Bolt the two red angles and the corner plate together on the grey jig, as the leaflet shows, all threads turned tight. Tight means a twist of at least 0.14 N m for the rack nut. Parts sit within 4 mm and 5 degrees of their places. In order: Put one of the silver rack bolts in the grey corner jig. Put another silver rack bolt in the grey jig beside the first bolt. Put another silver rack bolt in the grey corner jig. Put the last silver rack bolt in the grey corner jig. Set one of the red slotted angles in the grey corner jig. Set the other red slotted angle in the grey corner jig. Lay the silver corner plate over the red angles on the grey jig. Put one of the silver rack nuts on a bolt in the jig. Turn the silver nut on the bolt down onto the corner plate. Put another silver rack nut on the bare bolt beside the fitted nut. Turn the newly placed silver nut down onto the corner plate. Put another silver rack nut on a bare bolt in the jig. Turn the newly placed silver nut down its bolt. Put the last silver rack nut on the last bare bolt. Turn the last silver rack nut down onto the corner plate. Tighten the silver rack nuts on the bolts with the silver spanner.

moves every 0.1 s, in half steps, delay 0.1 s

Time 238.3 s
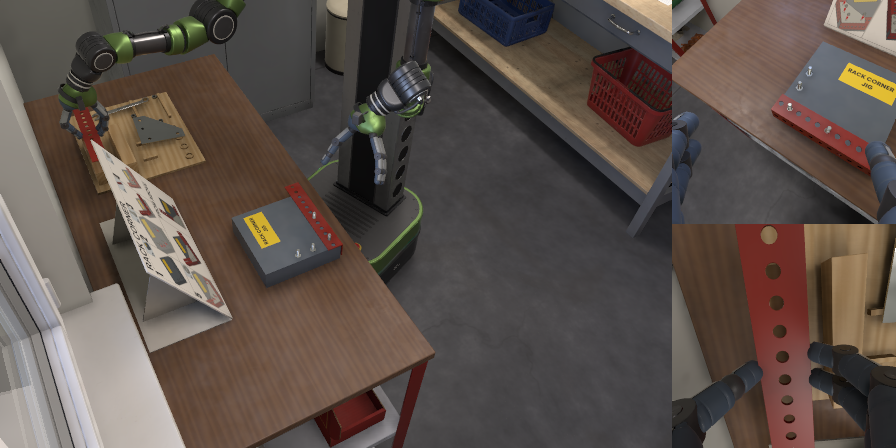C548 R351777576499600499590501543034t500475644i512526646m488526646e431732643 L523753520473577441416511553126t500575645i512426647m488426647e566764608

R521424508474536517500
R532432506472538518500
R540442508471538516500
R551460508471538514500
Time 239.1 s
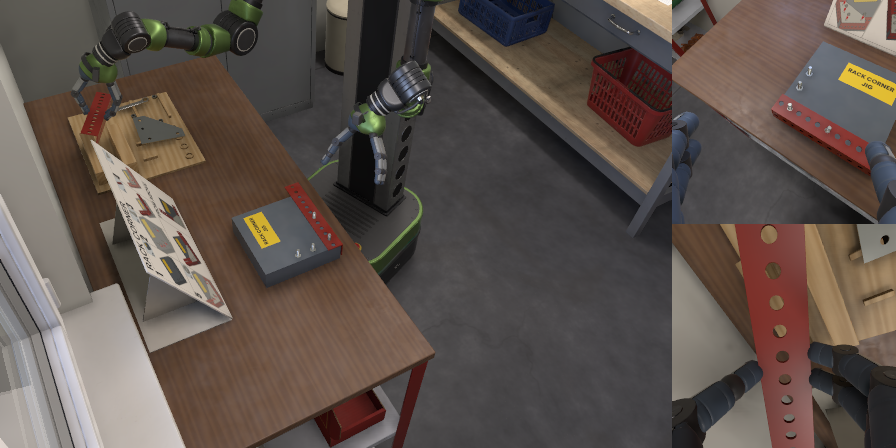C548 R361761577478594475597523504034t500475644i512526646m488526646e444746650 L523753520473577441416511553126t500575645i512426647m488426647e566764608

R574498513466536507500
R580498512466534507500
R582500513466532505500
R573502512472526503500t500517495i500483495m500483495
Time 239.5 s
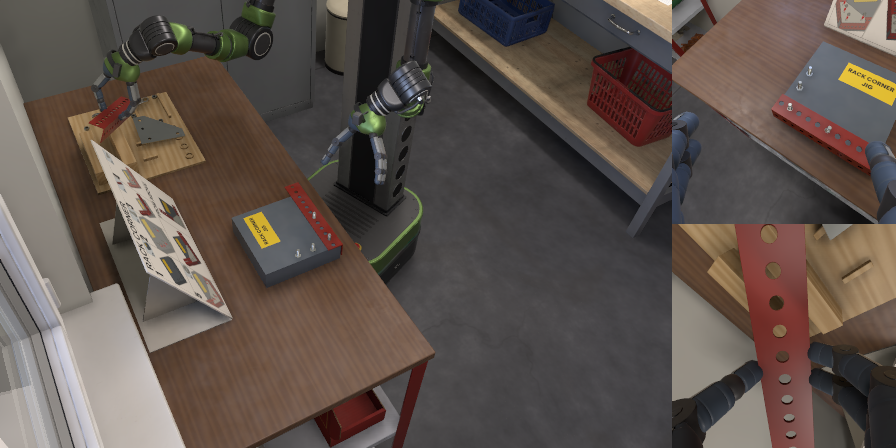C548 R372761578469588465595526481034t500475644i512526646m488526646e455753656 L523753520473577442416511553126t500575645i512426647m488426647e566764608

R560506510478520503500
R539506508
R522504503492506501500
R509500503
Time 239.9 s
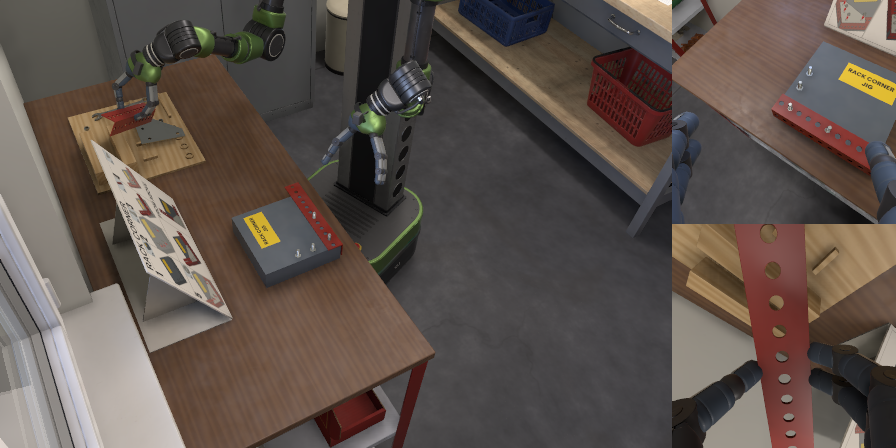C548 R381762580462582458591525467034t500475645i512526646m488526646e462758662 L523753520473577441416511553126t500575645i512426647m488426647e566764608

hold
hold
hold
B500502500
B501508500
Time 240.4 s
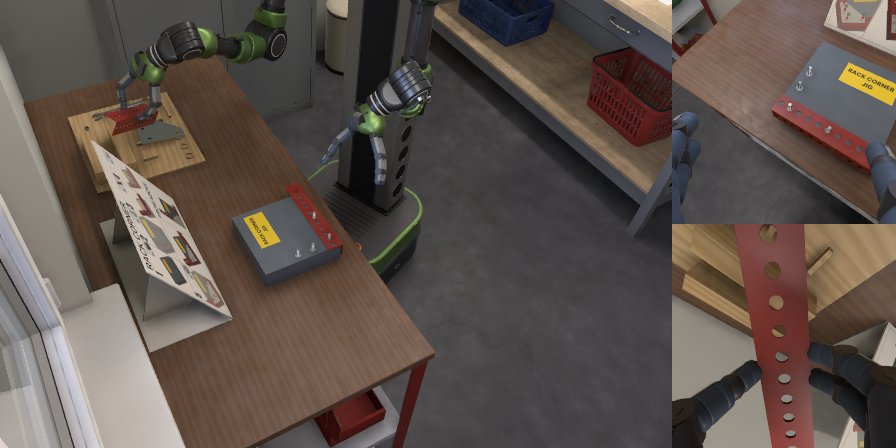C548 R382762580462582457591524465034t500475645i512526646m488526646e463758662 L523753520473577441416511553126t500575645i512426647m488426647e566764608

B501516500
B502525500
B502534500
B503543500
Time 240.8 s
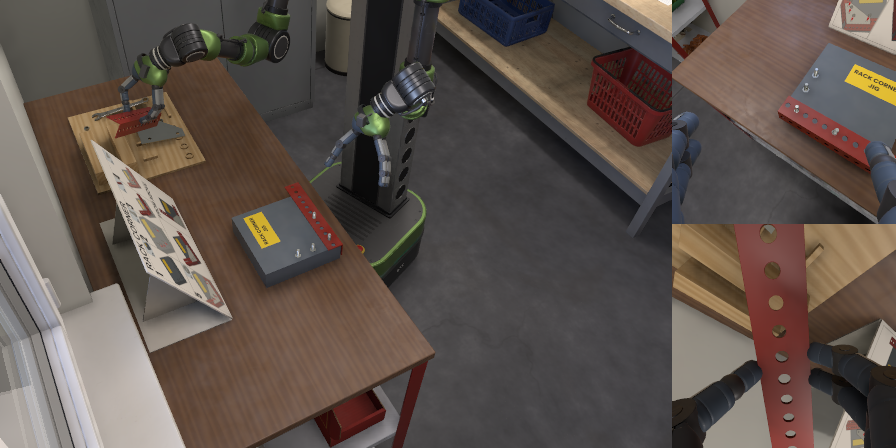C548 R385762578462582457591523465034t500475645i512526646m488526646e467758659 L526752518474577441416511552126t500575645i512426647m488426647e570764604

B503550499
B504556499
B504561499
B504565500
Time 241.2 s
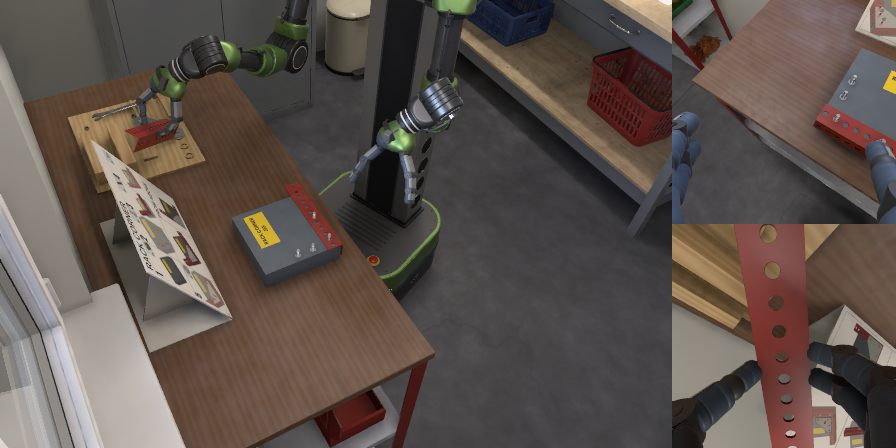C548 R401762563462582457591524465034t500475645i512526646m488526646e482758645 L541753503473577441416511553126t500575645i512426647m488426647e584764591

B504569500
B505572500
B505573499
B505573499
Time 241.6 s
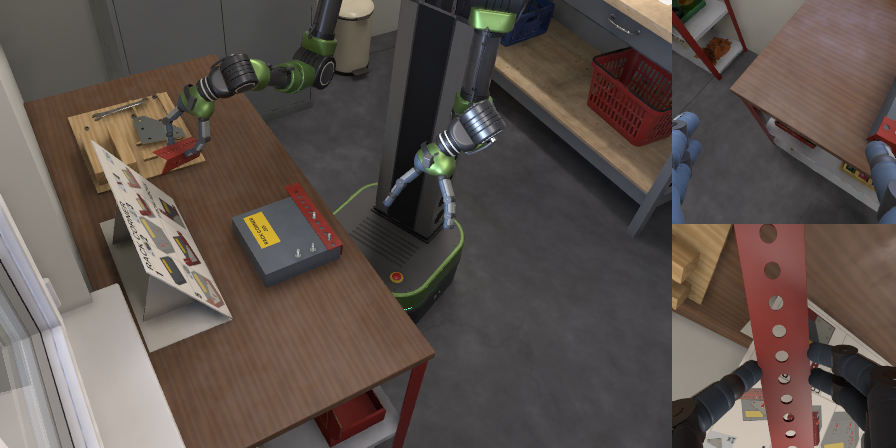C548 R418762547462582457591524465034t500475645i512526646m488526646e502758627 L559753487473577441416511553126t500575645i512426647m488426647e605764572

B504572499
B505570500
B504567500
B504563500
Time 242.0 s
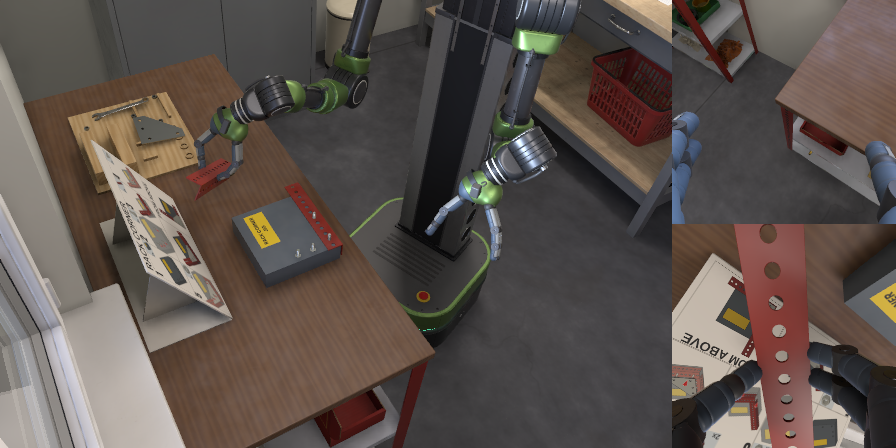C548 R443762524462582457591524465034t500475645i512526646m488526646e524758607 L583753464473577442416511553126t500575645i512426647m488426647e626764552

B504558499
B504551499
B503544500
B502537500
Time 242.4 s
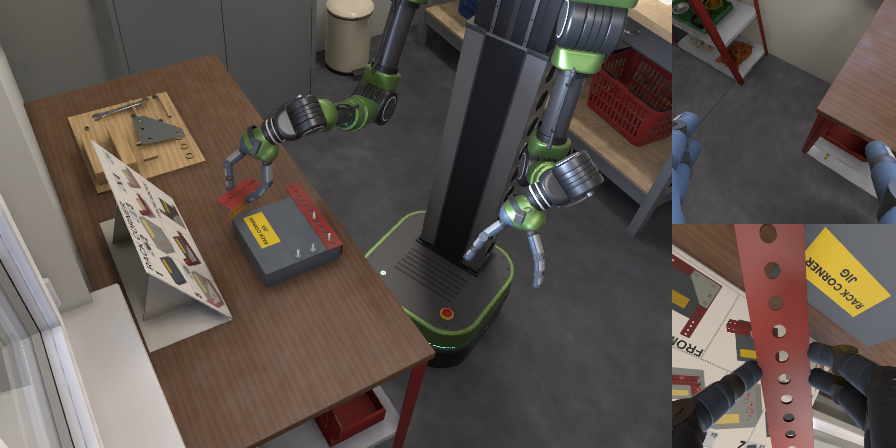C548 R461762508462582457590524465034t500475645i512526646m488526646e541758590 L601753447473577442416510553126t500575645i512426647m488426647e644764535

B502529500
B501520500
B501510500
hold
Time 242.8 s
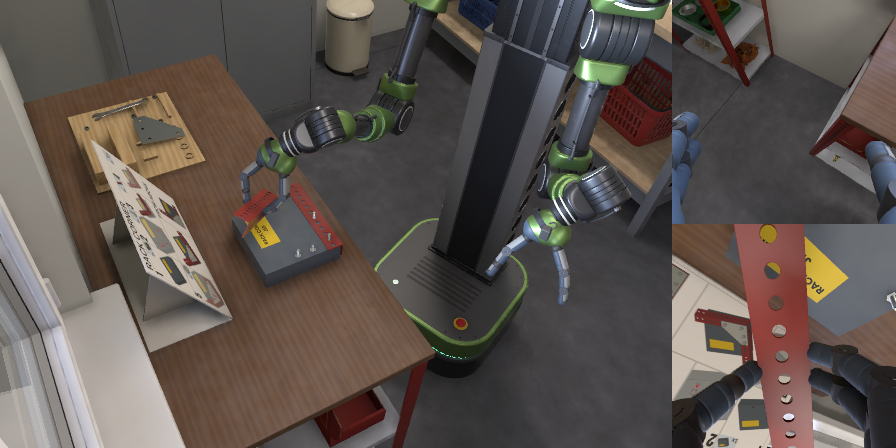C548 R470762499462582457590524465034t500475645i512526646m488526646e550758582 L610753438473577442416510553126t500575645i512426647m488426647e653764527

hold
hold
hold
hold
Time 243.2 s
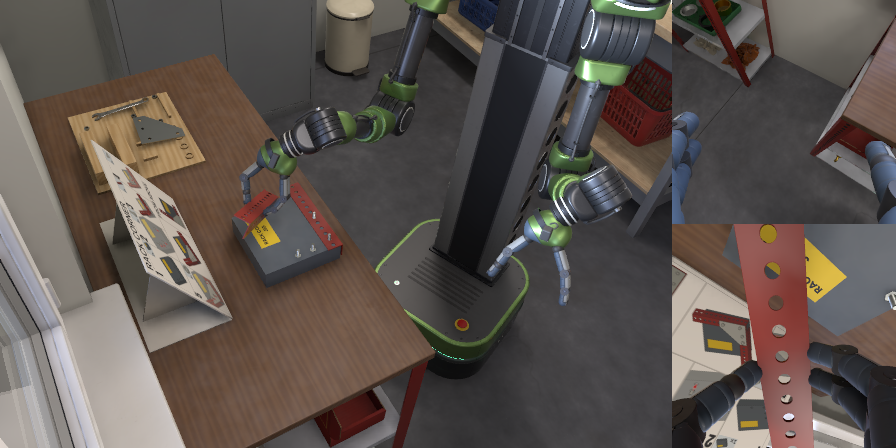C548 R469762499462582457591524465034t500475645i512526646m488526646e551758581 L610752439473577442416511553126t500575645i512426647m488426647e653764526

R507482496501504496500
R509470489501508489500
R518466471504518480500
R529470453506524473500
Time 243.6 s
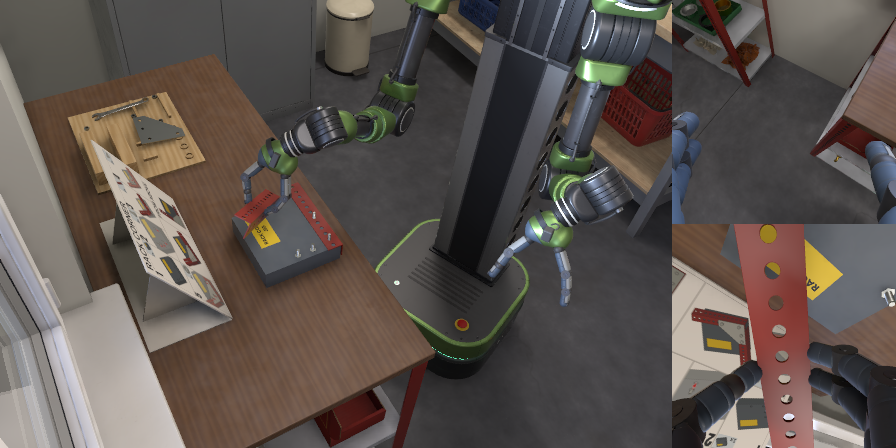C548 R470761499462582458590523464034t500475645i512526646m488526646e550757580 L610753438473577442416511553126t500575645i512426647m488426647e653764526

R535480440508532466500
R539486434510534465500
R538490437511538465500
R537496441510538465500
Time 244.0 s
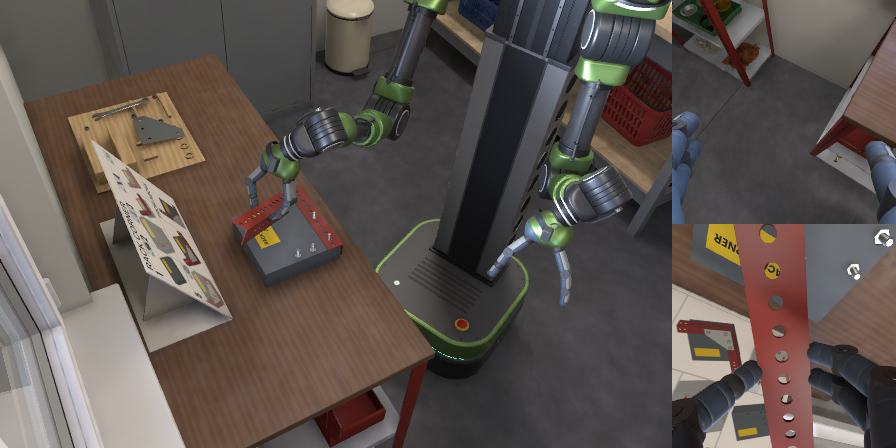C548 R474758491470589465587510451034t500474645i512526646m488526646e545751567 L610753438473577442416511553126t500575645i512426647m488426647e653764526

R532514451505540469500
R527534460496542474500
R520556472485544480500
R513570483480544484500
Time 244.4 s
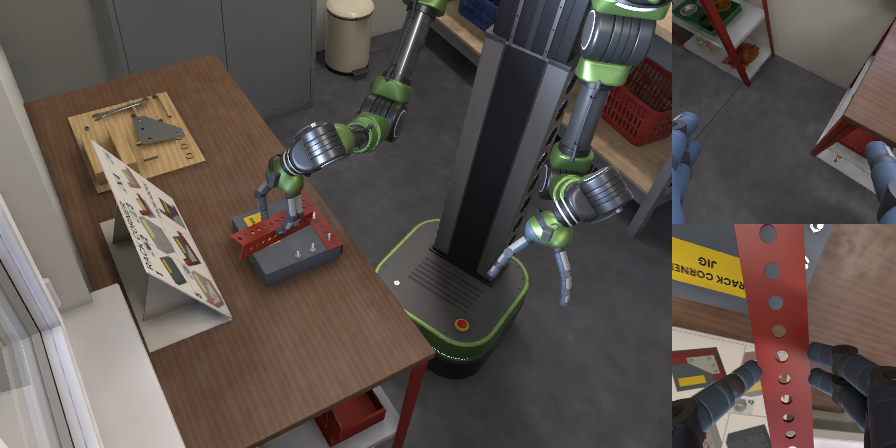C548 R479759483479594474578500437034t500474645i512526646m488526646e542742555 L610753438473577442416511553126t500575645i512426647m488426647e653764526

R510580491484542482500
R504582494495538478500
R501566496511530475500
R499548496524522471500
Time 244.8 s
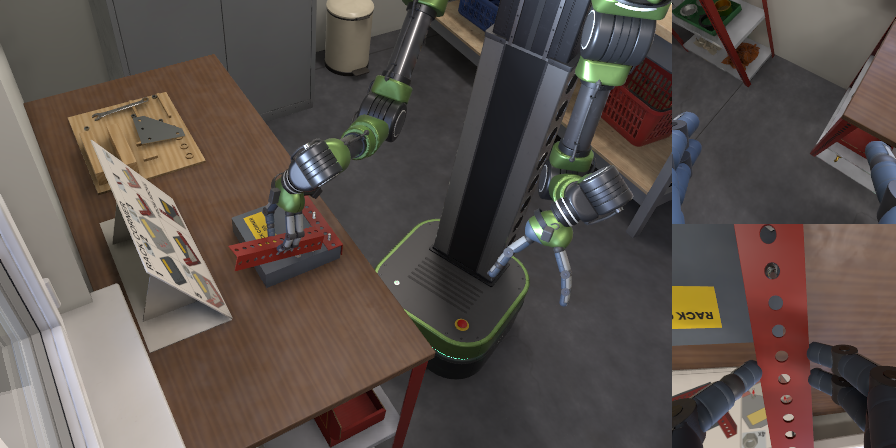C548 R482771479482594471559486420034t500474645i512526646m488526646e541741555 L610753438473577442416511553126t500575645i512426647m488426647e653764526

R497528497534512470500
R499518498537508471500
R500508500532504477500
R501502502525502481500
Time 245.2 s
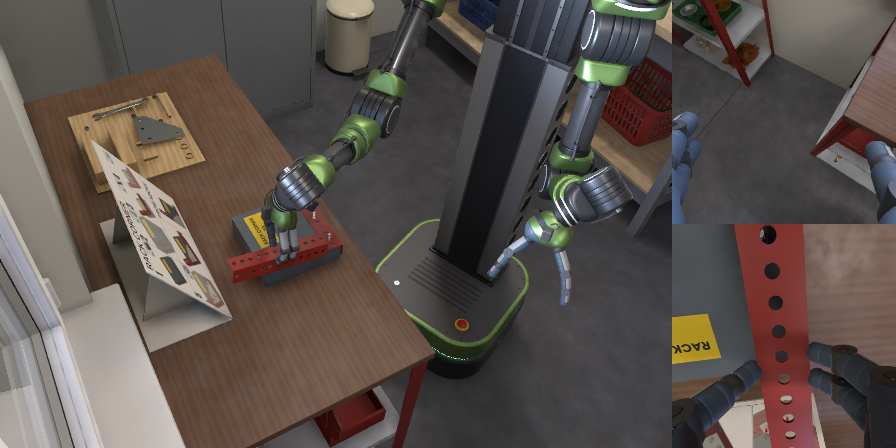C548 R481779478494599486549491413034t500474645i512526646m488526646e535730546 L610753438473577442416511553126t500575645i512426647m488426647e653764526

R501498504
hold
hold
Rt500517495i500483494
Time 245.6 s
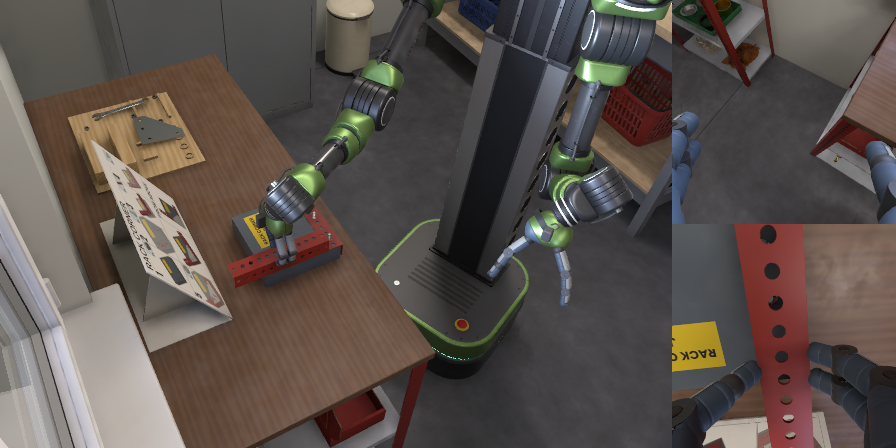C548 R482779478502600497548497412034t500474645i512526646m488526646e532720540 L610753438473577442416511553126t500575645i512426647m488426647e653764526

R501496504500500500500
hold
hold
R499502504
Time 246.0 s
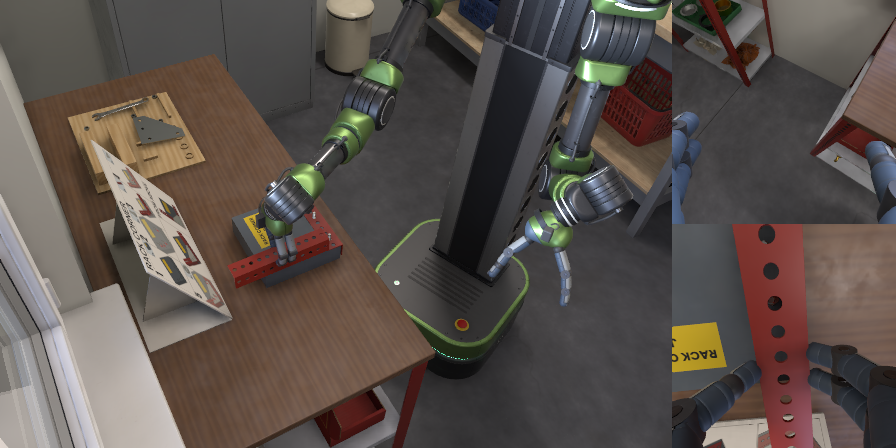C548 R482780479502600498548497412034t500474645i512525646m488525646e531720540 L610753438473577442416511553126t500575645i512426647m488426647e653764526

R499508504503500501500
R498516507
R500520506
R498520507
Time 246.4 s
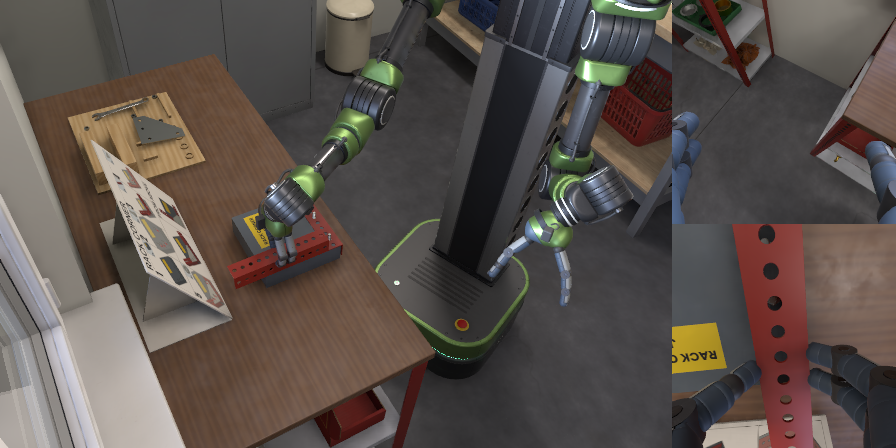C548 R481781479502600499548498412034t500474645i512525646m488525646e531719540 L610753438473577442416511553126t500575645i512426647m488426647e653764526

R498514507
hold
hold
hold
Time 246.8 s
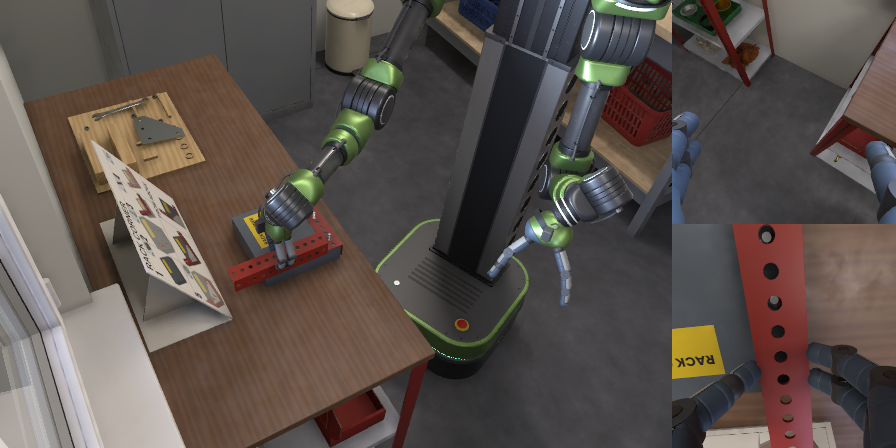C548 R481784479502600499548498412034t500474645i512525646m488525646e531719540 L610753438473577442416511553126t500575645i512426647m488426647e653764526

hold
hold
hold
R499496504
hold
R500496506
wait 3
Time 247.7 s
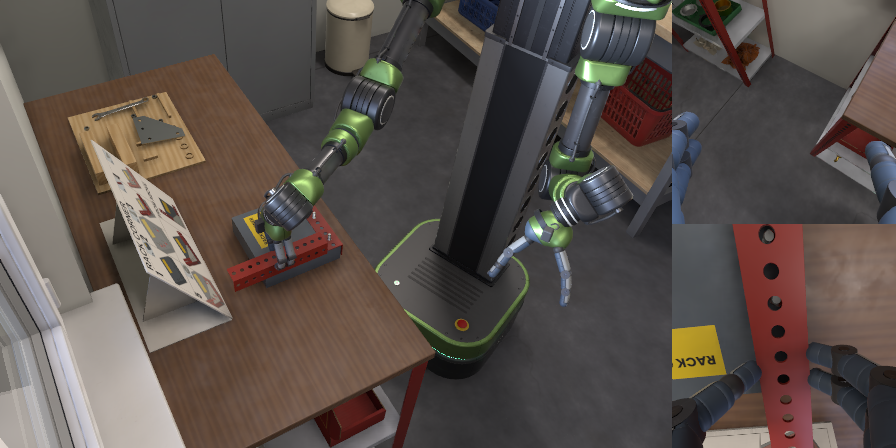C548 R481784480502600499548498412034t500474645i512525646m488525646e531720540 L610753438473577442416511553126t500575645i512426647m488426647e653764526

hold
R501498504
R501500504498500501500
R501502502
R501504502
R501504504
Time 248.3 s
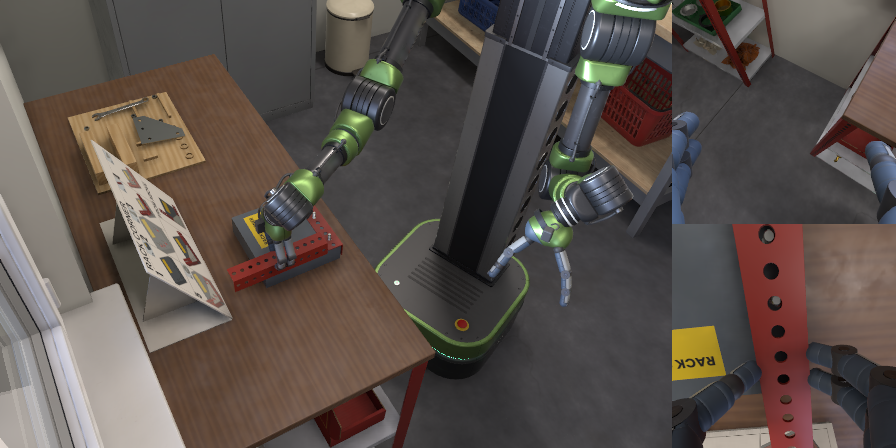C548 R481785480502600499548498412034t500474645i512525646m488525646e531720540 L610753438473577442416511553126t500575645i512426647m488426647e653764526

R503504503
R503504503
R501506504
R501506504
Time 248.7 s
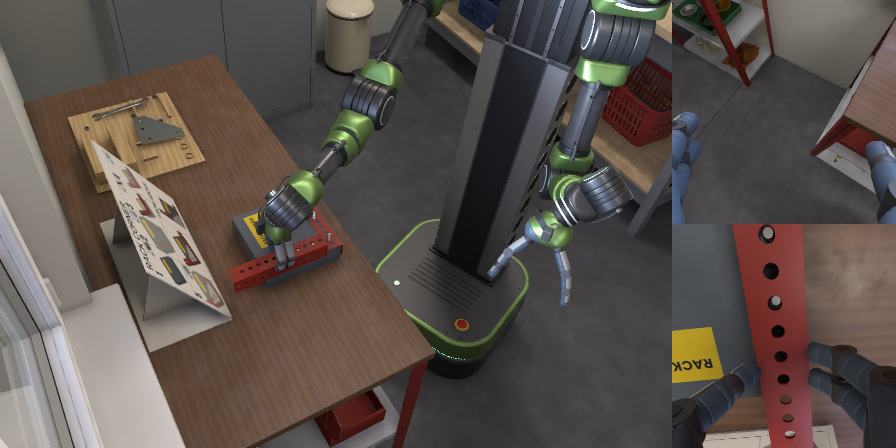C548 R481786480502600498548498412034t500474645i512525646m488525646e531720540 L610753438473577442416511553126t500575645i512426647m488426647e653764526

R501506504
R501506504
R501504502
R501502502
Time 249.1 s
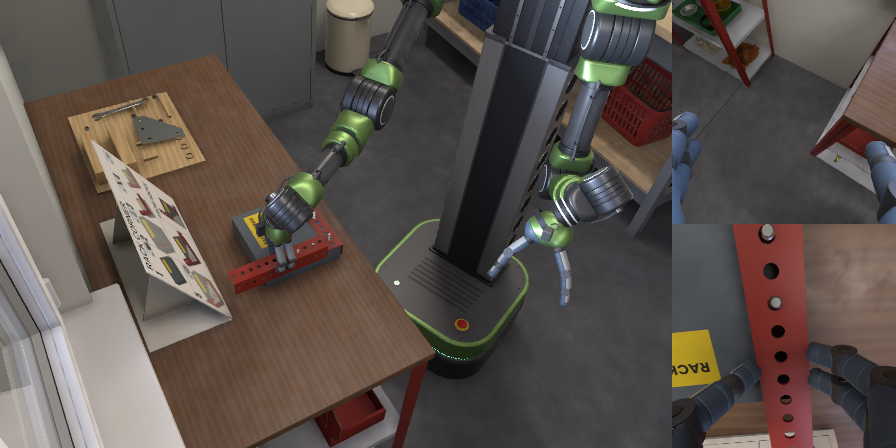C548 R481788480502600498548498412034t500474645i512525646m488525646e531720540 L610753438473577442416511553126t500575645i512426647m488426647e653764526

hold
hold
hold
R501500504t500513497i500488497m500488496
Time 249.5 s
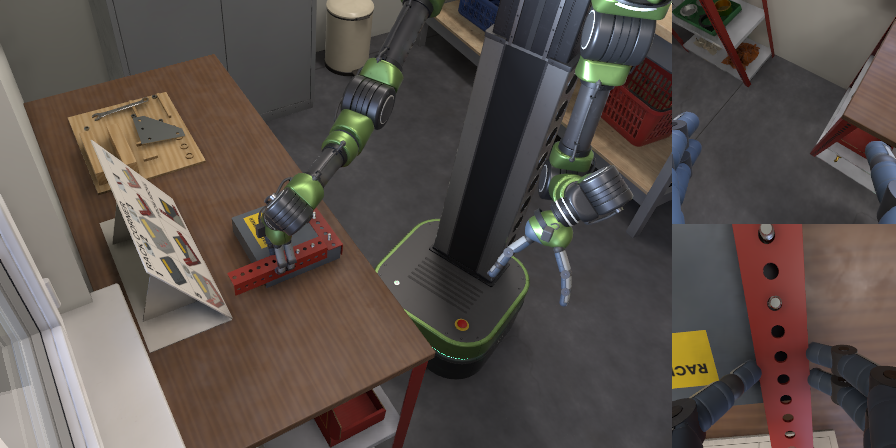C548 R481788480501600498548498412034t500474645i512525646m488525646e531719540 L610753438473577442416511553126t500575645i512426647m488426647e653764526

Rt500504499i500496499m500496499
Rt500499500i500501500m500501500
Rt500498500i500502500m500502500
Rt500496500i500503500m500503500
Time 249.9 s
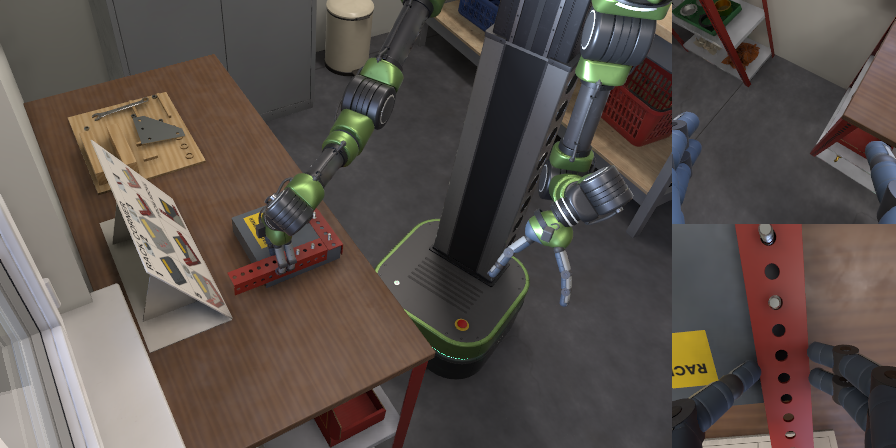C548 R481788479501600499548498412036t500473645i512526646m488527646e531719540 L610753438473577442416511553126t500575645i512426647m488426647e653764526

Rt500495500i500505500m500505500
Rt500492500i500505500m500505500
Rt500493500i500504500m500504500
Rt500493500
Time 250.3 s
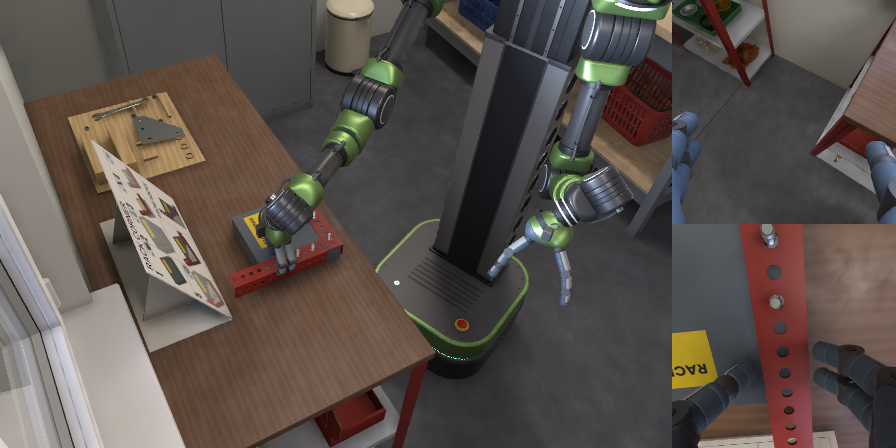C548 R481788480501600498548498412044t500469645i512530646m488531646e531719540 L610753438473577442416511553126t500575645i512426647m488426647e653764526

Rt500495501
R501498504
R501490504t500498501
R501482504
R501466504t500501500
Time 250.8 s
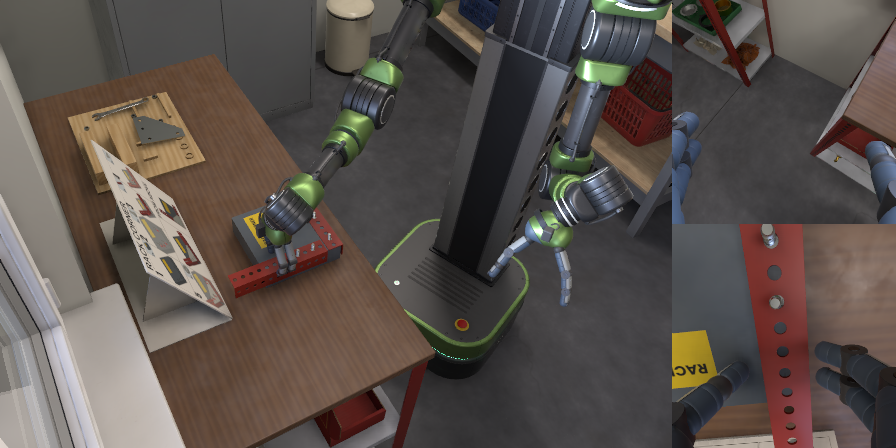C548 R481788480501600498548498412052t500463645i512532646m488533646e531719540 L610753438473577442416511553126t500575645i512426647m488426647e653764526

R501454504t500503500
R501452504
R501460504
R501474504
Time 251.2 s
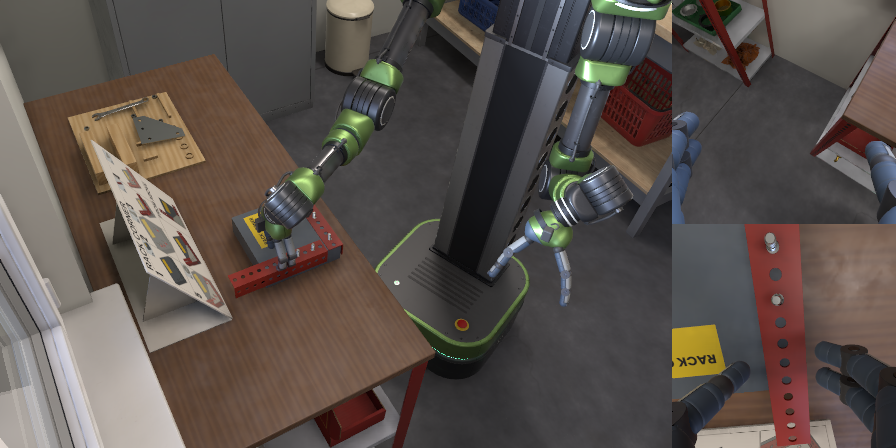C548 R481783480501600498548498412050t500465646i512532646m488533646e531721541 L610753438473577442416511553126t500575645i512426647m488426647e653764526

hold
hold
hold
hold
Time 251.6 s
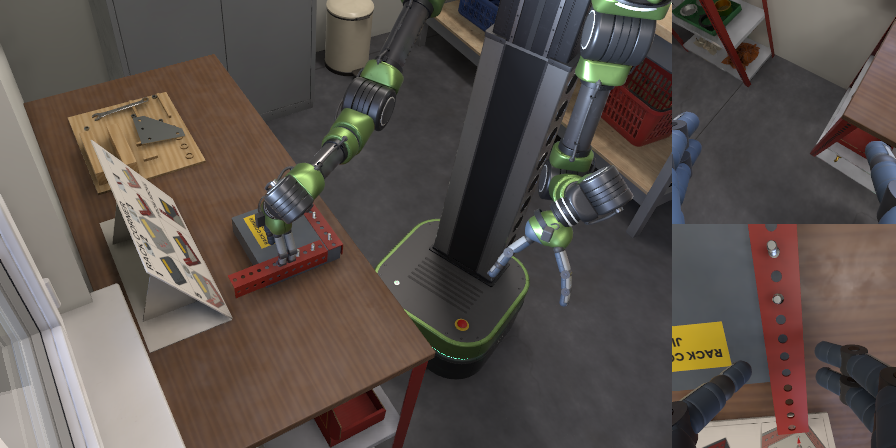C548 R481780480502600498548498412050t500465646i512532646m488533646e531721541 L610753438473577442416511553126t500575645i512426647m488426647e653764526

R499496504495500504500t500492499i500509500m500509500
R499494504490500508500t500484499i500517500m500517500
R499494509480500515500t500477500i500524500m500524500
R497492511471502520500t500475500i500525500m500522500
R496492518465502526500t500480500i500522500m500519500
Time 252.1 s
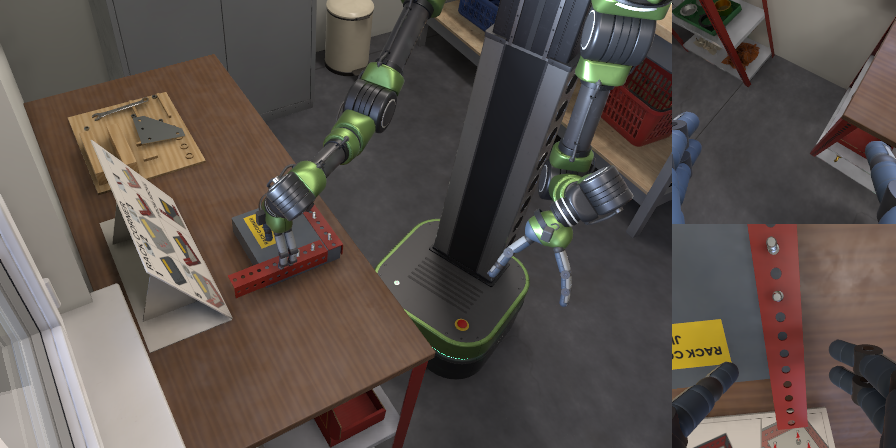C548 R481779480499600494548496412079t500451645i512547647m488548647e533725543 L610753438473577442416511553126t500575645i512426647m488426647e653764526

R490492527463504529500t500487500m500514500
R474492549464508531500
R456494571470514531500
R437494595478520528500t500499500
